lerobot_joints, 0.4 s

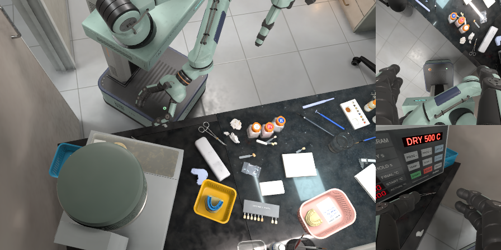R joints -67 104 -75 140 34 41 155, 289 -400 111, -30 -79 -53, -93 36 0, 74, tips 0 -50 177, 15 47 178, -15 48 178. L joints -41 32 -7 77 -44 101 97, 532 -24 434, 0 0 -100, 0 -100 0, 152, tips 0 92 177, 15 -91 178, -15 -91 178. Torso joints 501. Camera 638 -773 1271, -16 33 -93, 84 53 5
{"right_j1.pos": -66.6, "right_j2.pos": 103.6, "right_j3.pos": -75.4, "right_j4.pos": 140.4, "right_j5.pos": 34.5, "right_j6.pos": 41.5, "right_j7.pos": 154.7, "right_grip.pos": 49, "right_thumb_x.pos": 0.0, "right_thumb_y.pos": -49.6, "right_thumb_z.pos": 177.0, "right_index_x.pos": 15.2, "right_index_y.pos": 47.0, "right_index_z.pos": 178.0, "right_middle_x.pos": -15.2, "right_middle_y.pos": 47.5, "right_middle_z.pos": 178.3, "left_j1.pos": -41.2, "left_j2.pos": 31.6, "left_j3.pos": -6.6, "left_j4.pos": 77.0, "left_j5.pos": -44.0, "left_j6.pos": 100.6, "left_j7.pos": 97.0, "left_grip.pos": 100, "left_thumb_x.pos": 0.0, "left_thumb_y.pos": 92.1, "left_thumb_z.pos": 176.6, "left_index_x.pos": 15.2, "left_index_y.pos": -90.6, "left_index_z.pos": 178.0, "left_middle_x.pos": -15.2, "left_middle_y.pos": -90.6, "left_middle_z.pos": 178.0, "t1.pos": 500.8}

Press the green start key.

{"done": true}
